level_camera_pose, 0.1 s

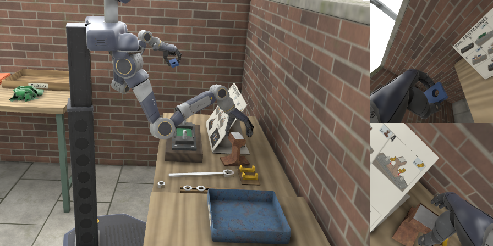R 279 669 1647, 0 100 0, 98 0 19, 88, tips 15 -4 124, 21 98 125, 4 98 125, -12 99 122, -28 99 105. L -44 467 2237, 27 91 31, -92 34 -19, 38, tips 15 -19 124, 24 -72 126, 6 -72 125, -10 -43 56, -22 -42 51. Base. Camera 820, 2 36 93, 100 -5 0
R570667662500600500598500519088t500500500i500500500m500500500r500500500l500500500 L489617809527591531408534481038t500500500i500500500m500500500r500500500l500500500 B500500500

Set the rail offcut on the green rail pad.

R570673662500600500598500518088 L489617809527591531408534481023t503459485i497522493m500521491l501501501
